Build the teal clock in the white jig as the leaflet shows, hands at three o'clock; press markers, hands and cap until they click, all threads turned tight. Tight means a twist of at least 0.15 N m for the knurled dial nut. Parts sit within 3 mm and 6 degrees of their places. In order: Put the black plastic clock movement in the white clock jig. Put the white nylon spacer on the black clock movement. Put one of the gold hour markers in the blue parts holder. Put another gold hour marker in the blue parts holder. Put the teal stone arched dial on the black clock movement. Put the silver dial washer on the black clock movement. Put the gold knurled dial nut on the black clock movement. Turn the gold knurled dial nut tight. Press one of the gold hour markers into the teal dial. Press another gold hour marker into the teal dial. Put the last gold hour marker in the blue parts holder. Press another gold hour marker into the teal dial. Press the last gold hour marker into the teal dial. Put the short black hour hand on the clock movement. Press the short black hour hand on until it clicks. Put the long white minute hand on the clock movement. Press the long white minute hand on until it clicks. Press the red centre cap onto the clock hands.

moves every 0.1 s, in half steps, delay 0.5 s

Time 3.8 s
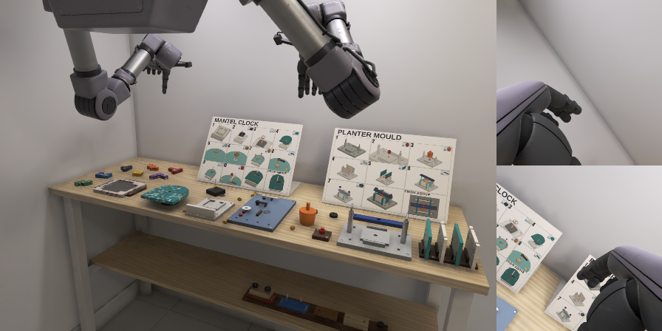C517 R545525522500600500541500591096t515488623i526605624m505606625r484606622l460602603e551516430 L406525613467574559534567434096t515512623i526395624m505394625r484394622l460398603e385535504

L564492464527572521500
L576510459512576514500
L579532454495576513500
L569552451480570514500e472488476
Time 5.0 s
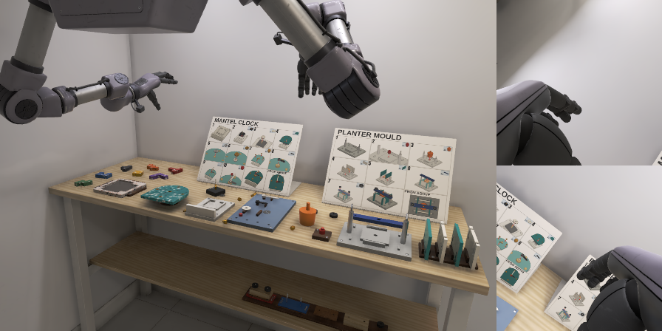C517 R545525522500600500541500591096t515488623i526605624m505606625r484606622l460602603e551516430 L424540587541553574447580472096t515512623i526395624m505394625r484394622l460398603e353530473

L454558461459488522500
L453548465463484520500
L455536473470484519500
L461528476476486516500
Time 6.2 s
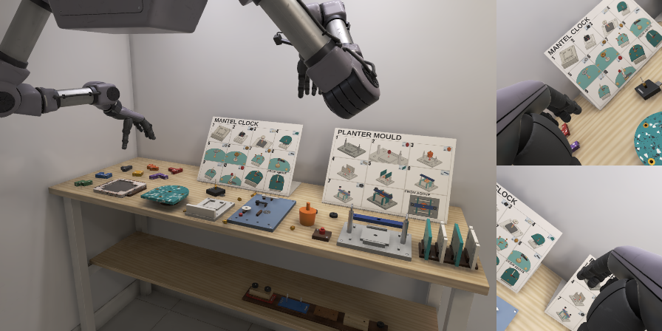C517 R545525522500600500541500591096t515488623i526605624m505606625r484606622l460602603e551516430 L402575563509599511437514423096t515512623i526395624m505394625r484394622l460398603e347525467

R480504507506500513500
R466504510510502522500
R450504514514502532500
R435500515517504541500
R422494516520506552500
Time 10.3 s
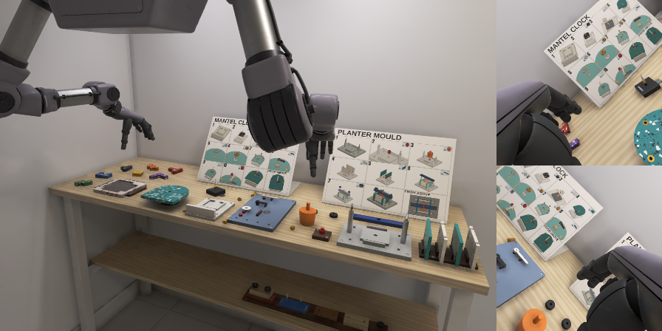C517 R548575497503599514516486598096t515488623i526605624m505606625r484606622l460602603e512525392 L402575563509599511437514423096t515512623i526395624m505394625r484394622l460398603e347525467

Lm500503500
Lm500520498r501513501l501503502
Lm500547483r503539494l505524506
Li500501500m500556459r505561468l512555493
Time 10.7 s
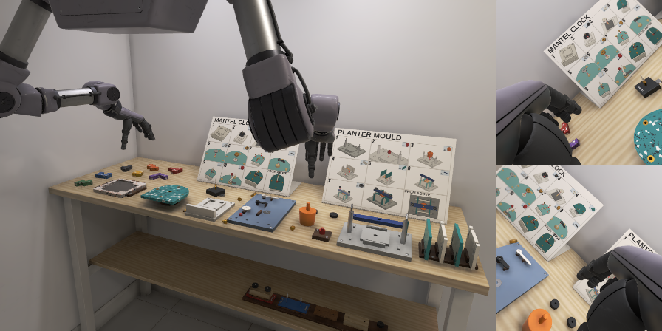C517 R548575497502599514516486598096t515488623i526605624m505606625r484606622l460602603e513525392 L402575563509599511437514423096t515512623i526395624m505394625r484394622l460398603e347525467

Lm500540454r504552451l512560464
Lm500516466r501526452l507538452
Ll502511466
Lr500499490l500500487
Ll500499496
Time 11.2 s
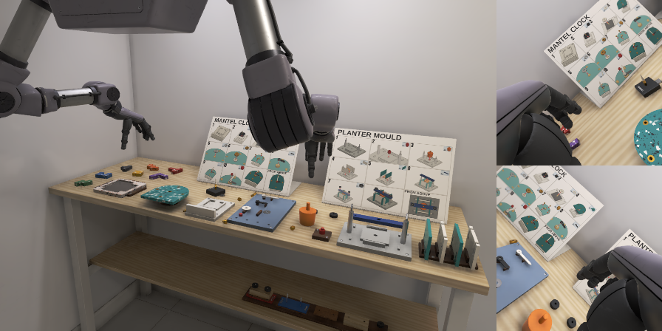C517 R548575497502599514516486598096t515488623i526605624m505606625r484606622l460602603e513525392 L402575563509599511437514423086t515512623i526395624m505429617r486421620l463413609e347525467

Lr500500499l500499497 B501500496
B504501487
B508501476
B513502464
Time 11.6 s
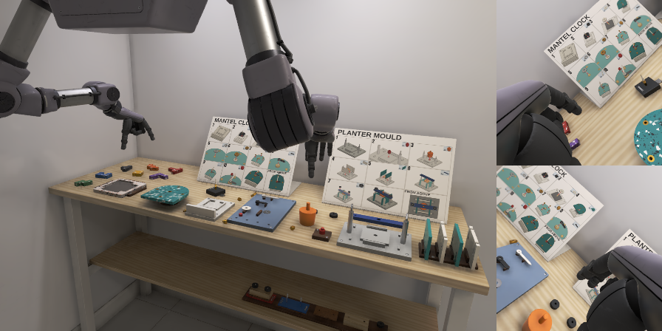C517 R548575497502599514516486598096t515488623i526605624m505606625r484606622l460602603e513525392 L402575563509599511437514423072t515512623i526396624m505456575r489460567l473463563e347525467

B516502453
B519502444
B522502437
B524503431
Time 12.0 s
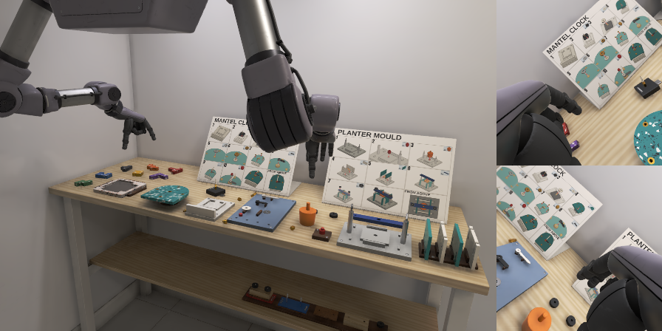C517 R549575495503599514518486597096t515488623i526605624m505606625r484606622l460602603e511525391 L405575564509599511435514425072t515512623i526396624m505456574r489460566l473462560e348525472

B525503426
B526503423
B526502422
B526502423
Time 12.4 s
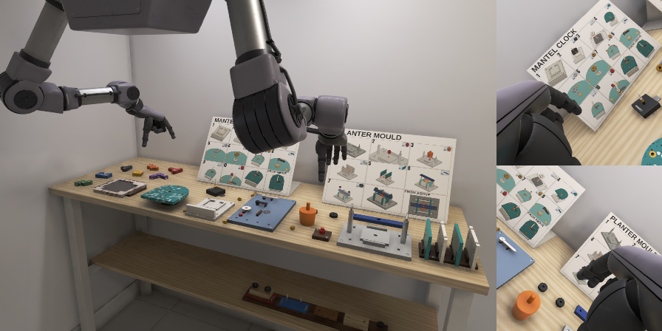C517 R557575485505599513533486593096t515488623i526605624m505606625r484606622l460602603e504525387 L425575575510599509425514435072t515512623i526396624m505456574r489460566l473462560e356525493

B525502425
B524503430
B522503436
B520502442
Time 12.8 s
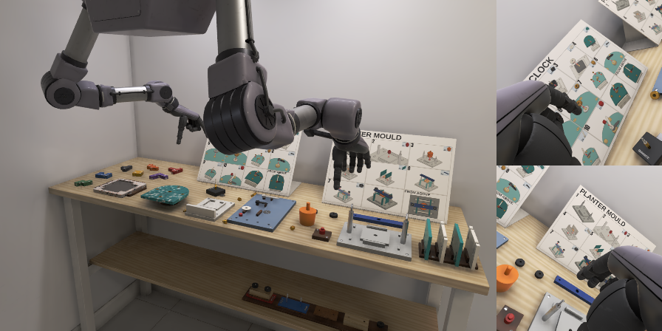C517 R567575468507599512553486584096t515488623i526605624m505606625r484606622l460602603e492525384 L458575585512599507412514454072t515512623i526396624m505456574r489460566l473462560e373525522

B516502452
B513502462
B509501472
B505500484
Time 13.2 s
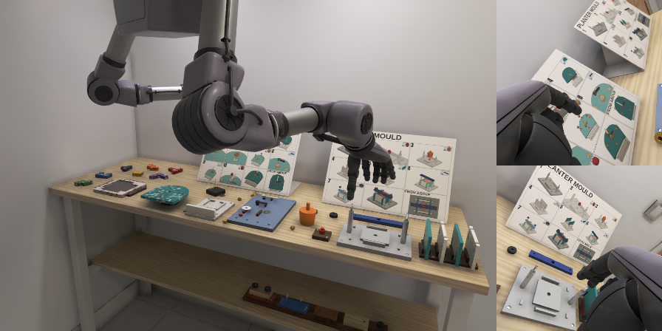C517 R572575449510599510570486570096t515488623i526605624m505606625r484606622l460602603e481525384 L492575587513599504404514474072t515512623i526396624m505456574r489460566l473462560e394525544

hold
hold
hold
hold
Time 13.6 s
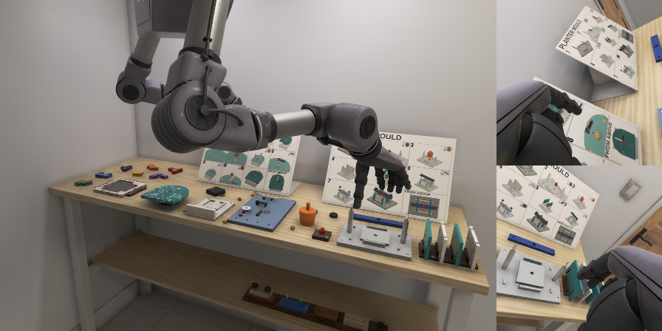C517 R573575437511599509579486560096t515488623i526605624m505606625r484606622l460602603e475525385 L512575585514599502402514487072t515512623i526396624m505456574r489460566l473462560e407525554

L497504501499506502500t500499500i500504501
L493510500499514506500t500496501i499509501
L488514500499522509500t500493501i499511501
L488518497497526510500t500490501i500506500
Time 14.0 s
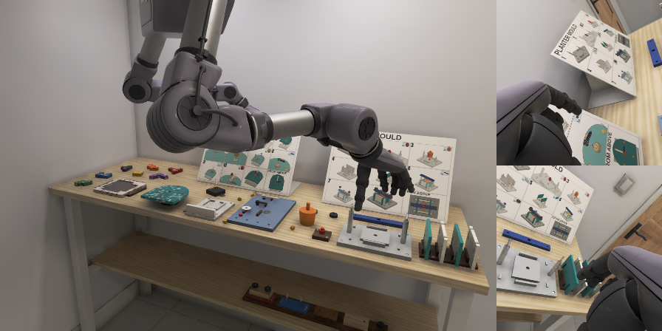C517 R573575435511599508580486559096t515488623i526605624m505606625r484606622l460602603e474525385 L515575585514599502402514489072t515512623i526396624m505456574r489460566l473462560e408525555

L485522498496530511500t500493500i500505500
L485524498496532514500t500494500i500504500
L482524499496534514500t500495500
L483522497496534514500t500491501i499508501m500500499l500500499
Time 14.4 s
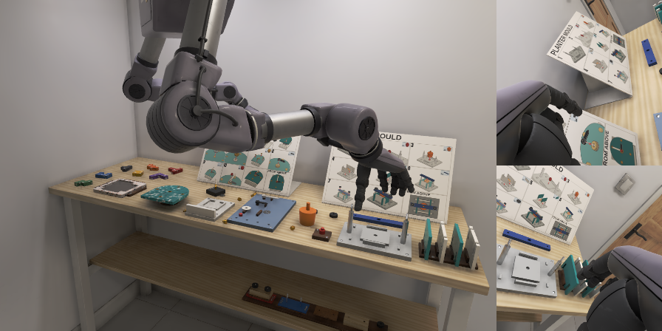C517 R573575436511599508580486559096t515488623i526605624m505606625r484606622l460602603e474525385 L514576584511599501401511496066t515510624i525402626m505456574r489460566l473462560e408524559

L482522499496534514500t500498500i500501500m500501500l500500499
L483524497496534514500t500499500l500501500
L483524497496534514500l500500501
L483524497496534514500
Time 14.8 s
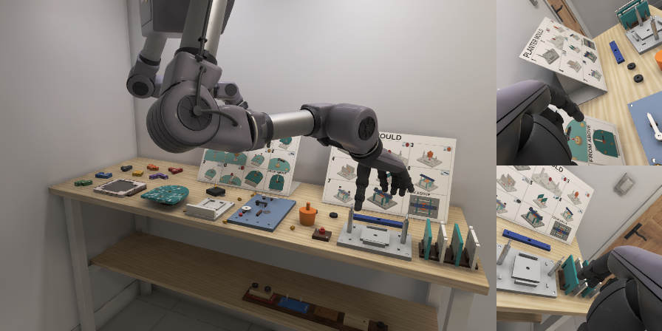C517 R573575435511599508580486559096t515488623i526605624m505606625r484606622l460602603e474525385 L510581584502600497402502519053t515500624i525409626m505456574r489460566l473462560e410521567

L483524497496532514500m500499500
L483524497496534514500
L484524495496534514500
L484524495496532514500
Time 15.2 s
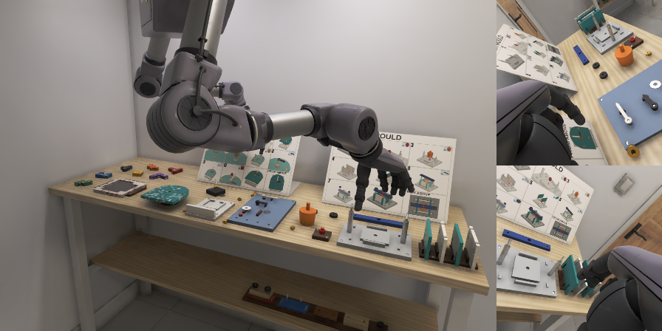C517 R573575435511599508580486559096t515488623i526605624m505606625r484606622l460602603e474525385 L506586583491599495410493543047t515496624i524411626m505457574r489460566l473463559e416523570

L481526496498534515500
L481524496498534515500
L484524495496534514500
L484524495496534514500
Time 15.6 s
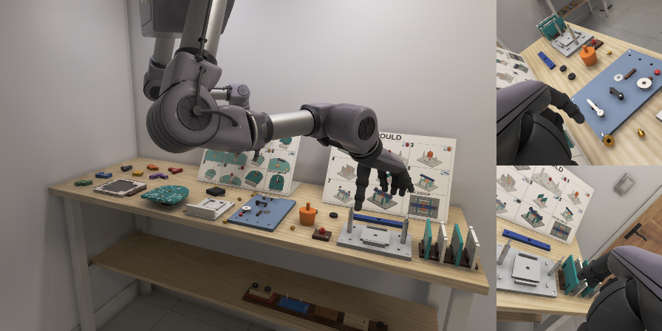C517 R573575435511599508580486559096t515488623i526605624m505606625r484606622l460602603e474525385 L502592582480598496425487564048t515496624i524411626m505456574r489460566l473462560e424527569

L484524495498532515500
L481526496498534515500
L483526494496534514500
L483524494498534515500
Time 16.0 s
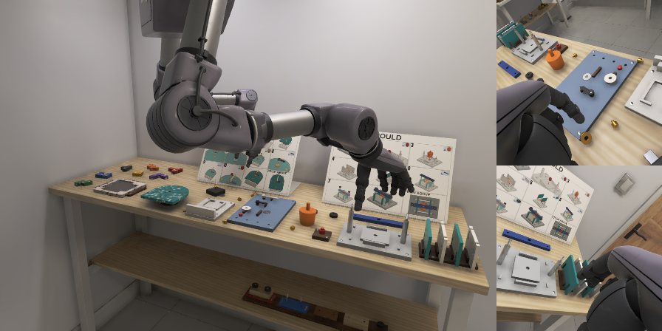C517 R573575435511599508580486559096t515488623i526605624m505606625r484606622l460602603e474525385 L497597582470595501445482581048t515496624i524411626m505456574r489460566l473462560e434531564

L483524494499534513500
L483524494499534513500
L481524496498534515500
L483526494498534515500
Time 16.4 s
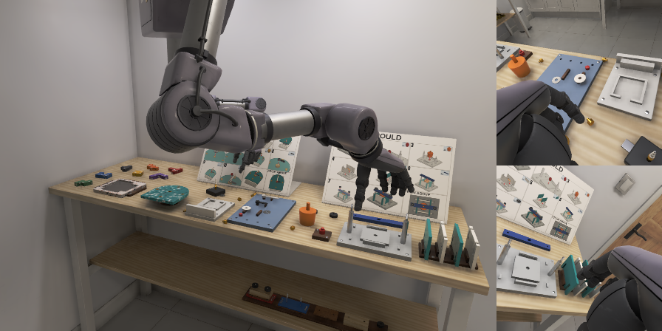C517 R573575435511599508580486559096t515488623i526605624m505606625r484606622l460602603e474525385 L493602581461592507469480593048t515496624i524411626m505456574r489460566l473462560e444534559

L483526494497534512500
L483526494497534512500
L481524496498534515500
L483524494498534515500
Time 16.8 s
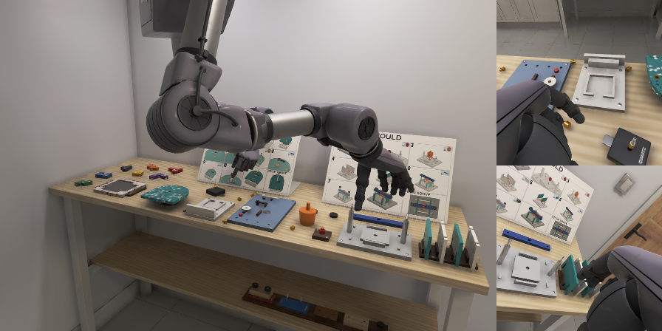C517 R573575435511599508580486559096t515488623i526605624m505606625r484606622l460602603e474525385 L489607580455588515495480598048t515496624i524411626m505456574r489460566l473462560e453536553

L481524493499534513500
L481524493497534512500
L483524494497532512500
L484520495498528511500
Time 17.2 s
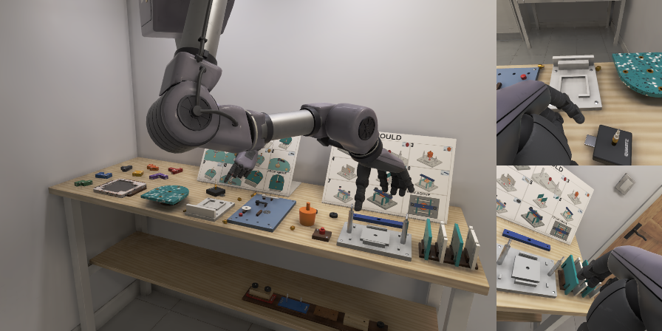C517 R573575435511599508580486559096t515488623i526605624m505606625r484606622l460602603e474525385 L485613579451584525521484596048t515496624i524411626m505456574r489460566l473462560e461537547

L488516497499522509500
L492512498499516506500
L497506498
L497502498500504500500
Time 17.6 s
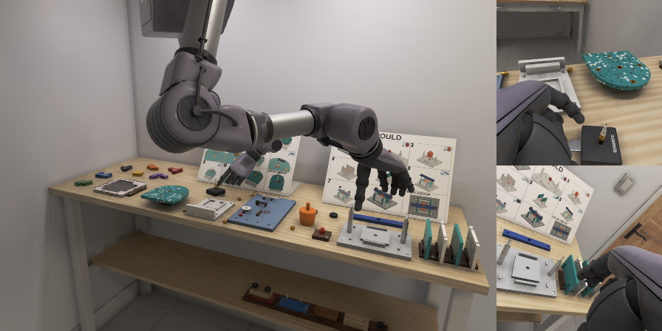C517 R573575435511599508580486559096t515488623i526605624m505606625r484606622l460602603e474525385 L481618578450579535546490588048t515496624i524411626m505456574r489460566l473462560e467536543

hold
L500500500
L500500500
L487500499
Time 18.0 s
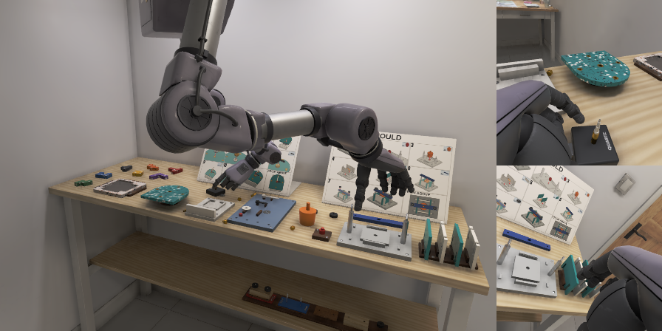C517 R573575435511599508580486559096t515488623i526605624m505606625r484606622l460602603e474525385 L479621578452577541559494580048t515496624i524411626m505456574r489460566l473462560e469536541

L473502498502498501500
L473506498
L484508500
L493512500
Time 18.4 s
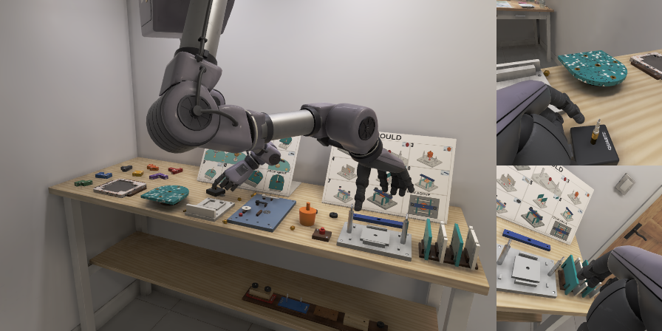C517 R573575435511599508580486559096t515488623i526605624m505606625r484606622l460602603e474525385 L478621578452577542560494580048t515496624i524411626m505456574r489460566l473462560e469536540

L496514500
L498514499
L500514500
L500514500
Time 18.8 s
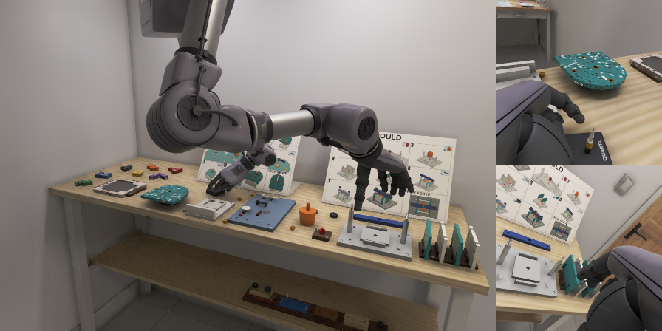C517 R573575435511599508580486559096t515488623i526605624m505606625r484606622l460602603e474525385 L473622578451577542559493580048t515496624i524411626m505456574r489460566l473462560e465537540

L500514500
hold
hold
hold
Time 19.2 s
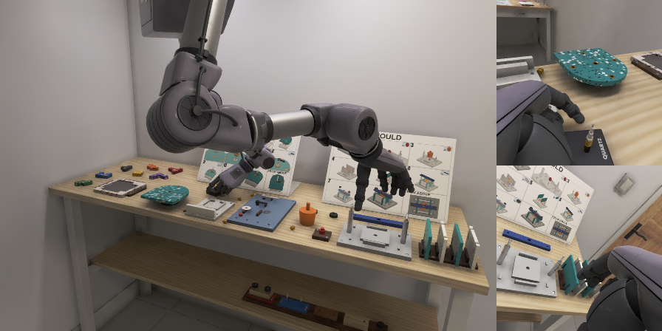C517 R573575435511599508580486559096t515488623i526605624m505606625r484606622l460602603e474525385 L473625577451576542559493580048t515496624i524411626m505456574r489460566l473462560e467536541

Lt500499500i500502500
Lt500496500i500505500
Li500505500
Lt500496500i500505500
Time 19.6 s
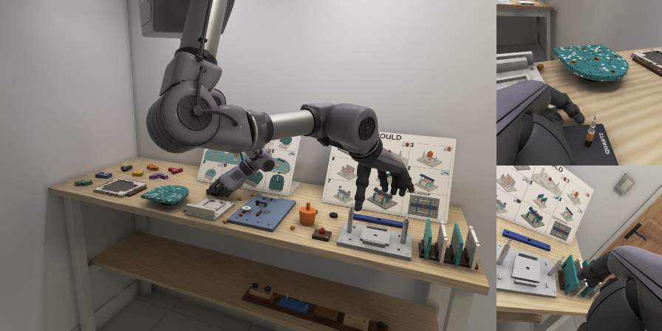C517 R573575435511599508580486559096t515488623i526605624m505606625r484606622l460602603e474525385 L473627577451576542559493580048t515496624i524411626m505456574r489460566l473462560e469536541

Lt500496500i500505500
Li500505500
Lt500497500i500505500
Lt500497500i500505500
Li500505500
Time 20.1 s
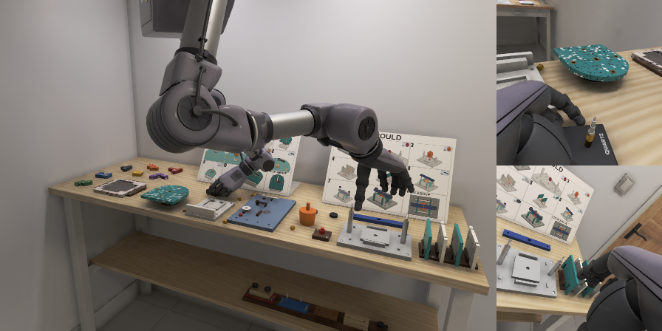C517 R573575435511599508580486559096t515488623i526605624m505606625r484606622l460602603e474525385 L473627577451577542559493580042t515493624i524416626m505456574r489460566l473462560e469536541

Lt500497500l500500499
Lt501486499i499514498m500500497r500500498l500500498
Lt501474496i498524494r500500497l500500497
Lt502471495i498527493m500500497
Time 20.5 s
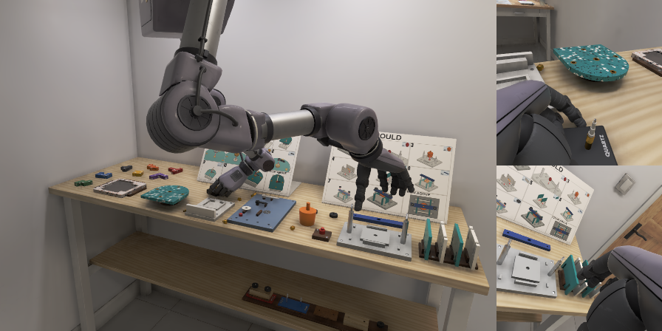C517 R573575435511599508580486559096t515488623i526605624m505606625r484606622l460602603e474525385 L473627577451577542559493580036t515490624i523422626m505456574r489460566l473462560e469536541

Lt503469494i498529492m500500497r500500497l500500498
Lm500500497r500500497l500500498
Lm500500497l500500498
Lm500500497r500500497l500500498
L501498498
L501486498m500500497r500499497l500499498
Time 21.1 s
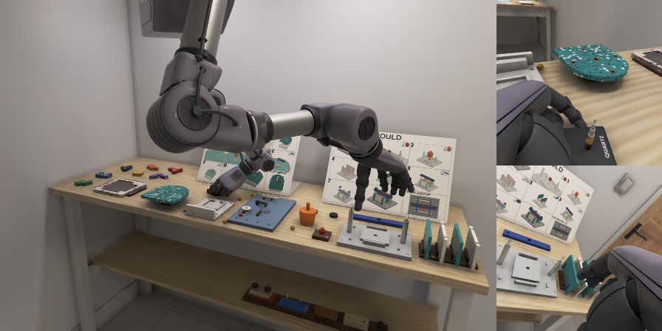C517 R573575435511599508580486559096t515488623i526605624m505606625r484606622l460602603e474525385 L473627578451576542559493580033t514488624i523424626m505456570r489460562l473462557e469536541

L500468500
L499456497500494500500t506470494m500500497r500499498l500499498
L500452493500486500500
L501468487500474500500
L503488483502464501500m500499499r500498499l500499499
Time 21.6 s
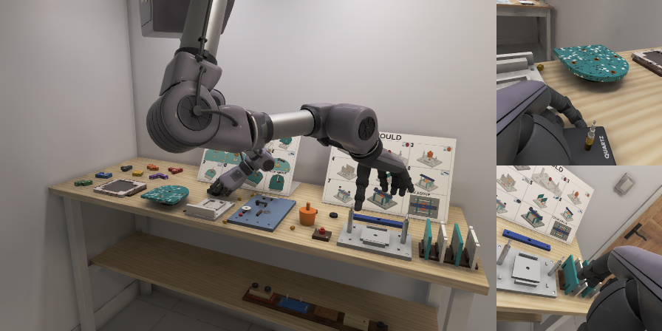C517 R573575435511599508580486559096t515488623i526605624m505606625r484606622l460602603e474525385 L473625577452577542559493580033t513487624i523424626m505456566r489460558l473462554e467536541

L504498481501462503500
L502498480499462502500
L501500479500462500500
L500500481500462500500
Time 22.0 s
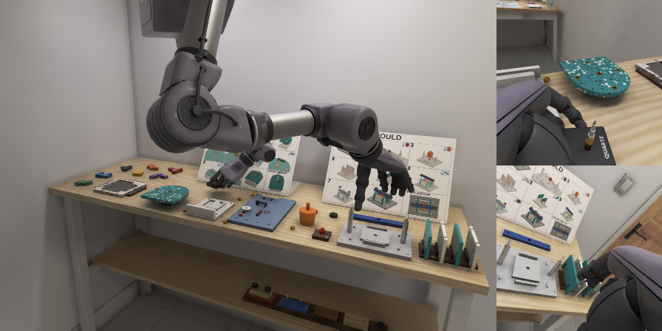C517 R573575435511599508580486559096t515488623i526605624m505606625r484606622l460602603e474525385 L473617575448577537551493586033t514487624i523424626m505456563r488459557l473461552e460538539

L501498479498460499500
L500498481498460499500
L500500481500462500500
L500500481500462500500
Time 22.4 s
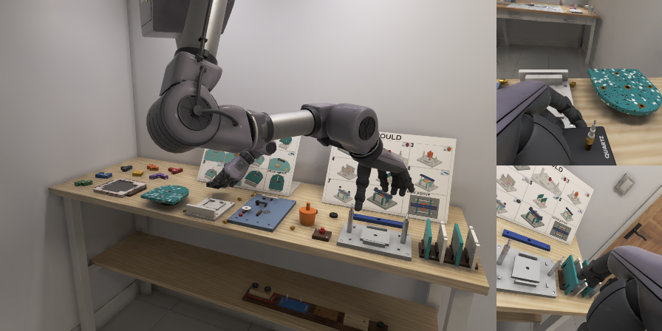C517 R573575436511599508580486559096t515488623i526605624m505606625r484606622l460602603e474525385 L473617570439576522525493597033t514487624i523424626m505455563r488457556l472460551e459537544

L500500481498462499500
L500498481498460499500
L500498481500462500500
L498500480500462500500
